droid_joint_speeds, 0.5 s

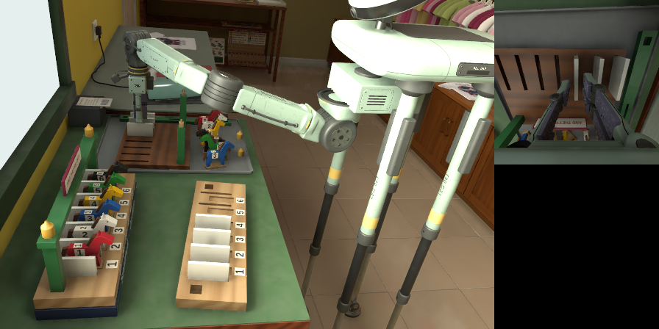R joints -6 108 94 62 72 96 -51, 795 -282 933, 0 0 -100, -10 -100 0, 23. Torso joints 603. Base. Camera 756 1028 1524, -23 -83 -50, -97 20 10

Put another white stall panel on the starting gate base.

[-0.03, -0.09, 0.05, 0.10, 0.05, -0.11, -0.04, 0.81, 0.000, 0.000, 0.000, 0.000]
